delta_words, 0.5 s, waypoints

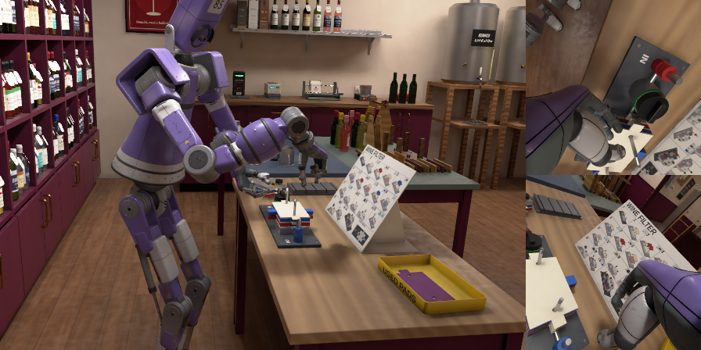R 163 405 1519, 0 100 0, 73 0 69, 27, tips 15 18 124, 15 76 125, 7 43 74, -10 40 66. L 31 493 1749, 91 14 -40, 16 -99 3, 16, tips 15 -31 125, 24 -63 126, 6 -61 125, -10 -40 66. Base. Camera 618, 1 25 97, 100 -4 0

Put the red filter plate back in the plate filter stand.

R right 0 open 1t500500500i500500500m500500500r500500500 L right 0 open 56t500543499i491458497m500518451r500500500 B500500500
